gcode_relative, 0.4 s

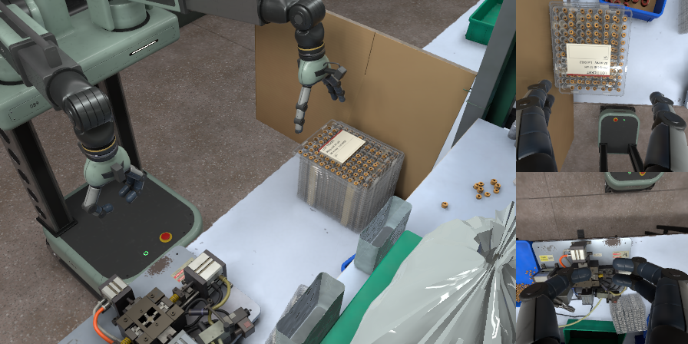R 592 -282 272, 0 0 -100, 0 100 0, 26, tips 0 -22 129, 12 21 131, -12 21 130. L 726 218 279, 21 1 -98, -1 -100 -2, 126, tips 0 79 144, 12 -78 145, -12 -78 145. Camera 1249 -600 1034, -47 53 -71, 75 66 -1

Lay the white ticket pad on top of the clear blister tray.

T1 G91 G1 X0.0 Y0.0 Z0.0 A0.0 B0.0 C0.0 S26.9
T2 G91 G1 X-38.6 Y-24.8 Z15.4
